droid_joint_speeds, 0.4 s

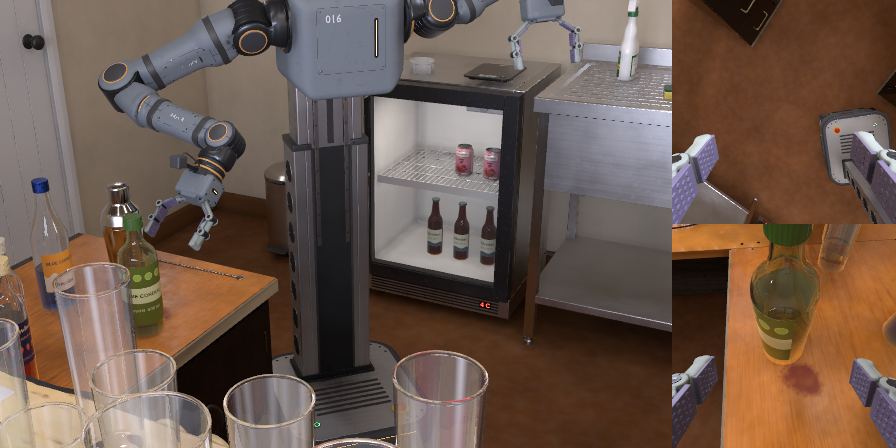R joints -28 68 130 7 -83 96, 417 -456 935, 46 -59 -66, -79 -62 0, 106. L joints 23 110 129 108 -85 -152, 393 335 1197, 27 3 -96, -14 -99 -7, 106. Torso joints 742. Camera 1932 -561 1588, -89 25 -39, 28 96 -2

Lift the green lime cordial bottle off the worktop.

[0.23, -0.71, -0.52, -0.68, 0.44, -0.46, 0.00, 0.00, 0.00, 0.00, 0.00, 0.00, 0.00, 0.00, 0.000]
